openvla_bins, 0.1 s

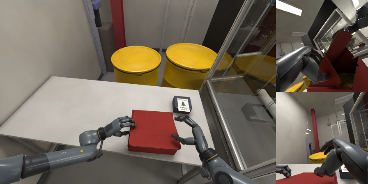R 174 161 551, -70 -10 71, 28 -95 13, 58, tips 16 10 124, 27 84 125, 6 84 125, -16 84 121. L -40 199 665, 78 20 59, -48 80 35, 41, tips 17 -18 123, 26 -76 125, 6 -74 124, -15 -69 121. Base. Head 7 46. Camera 769, 0 -70 -72

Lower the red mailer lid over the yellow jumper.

116 127 124 134 131 117 175 128 127 128 128 129 128 128 129 128 128 129 128 128 128 128 128 128 128 103 128 128 128 128 128 128 128 128 128 128 128 128 128 128 128 128 128
